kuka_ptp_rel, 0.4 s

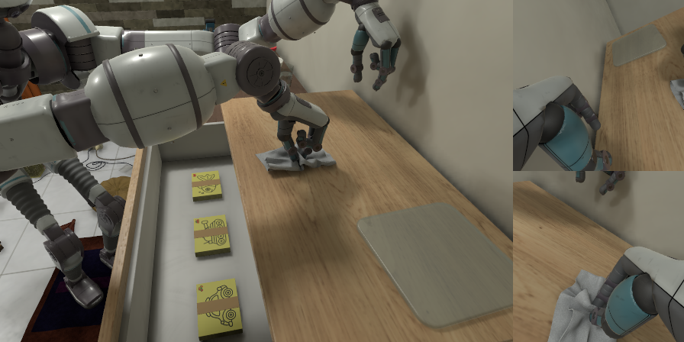R joints 133 8 -85 67 86 -60 17, 886 229 970, -3 4 -100, 70 72 1, 0, tips 22 49 152, 25 68 154, 9 55 81. L joints 120 44 -39 59 68 -89 -15, 938 480 1079, 1 0 -100, -93 35 0, 22, tips 21 -28 153, 22 -88 155, 9 -54 93. Torso joints 271. Camera 1126 -306 1377, -44 65 -62, 83 56 1

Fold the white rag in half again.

R: PTP_REL {A1 0.53, A2 -0.20, A3 0.64, A4 -0.51, A5 0.38, A6 -0.83, A7 -0.37}
R: SET_thumb({thumb_x -0.4, thumb_y 0.5, thumb_z -0.9})
R: SET_middle({middle_x 0.0, middle_y 1.2, middle_z -1.5})
